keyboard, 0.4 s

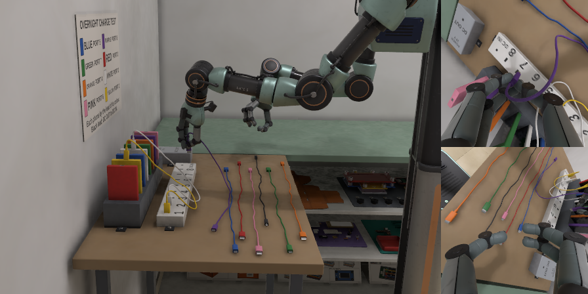R 125 400 1650, -24 79 -57, -71 -54 -45, 22, tips 0 -20 130, 12 19 131, -12 19 131. L -97 400 1443, -18 93 32, 58 37 -73, 0, tips 0 8 144, 12 -10 147, -12 1 145. Base. Camera 1398, 0 27 96, 100 -1 0

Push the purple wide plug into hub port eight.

R> w2 x1 L> w1 B 0 -1 -8.0
